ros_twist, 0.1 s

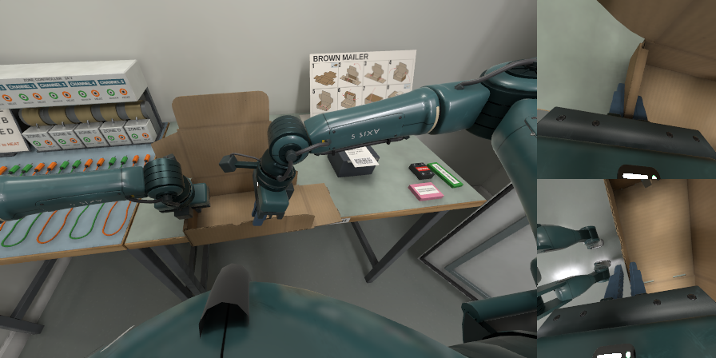R 371 -26 943, 1 26 -96, 100 0 1, 13. L 469 138 874, 37 1 -93, 2 -100 -1, 9. Base. Head -9 46. Camera 109 -12 1332, 69 -10 -72, -15 -99 0

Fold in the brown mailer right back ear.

right_twist: {linear: {x: 0.096, y: -0.249, z: 0.028}, angular: {x: 0.49, y: 0.01, z: 0.08}}
right_gripper: {position: 0.013}
left_twist: {linear: {x: 0.000, y: 0.000, z: 0.000}, angular: {x: 0.00, y: 0.00, z: 0.00}}
left_gripper: {position: 0.000}
cmd_vel: {linear: {x: 0.000, y: 0.000}, angular: {z: 0.00}}
head: {pan: 0.00, tilt: 0.00}
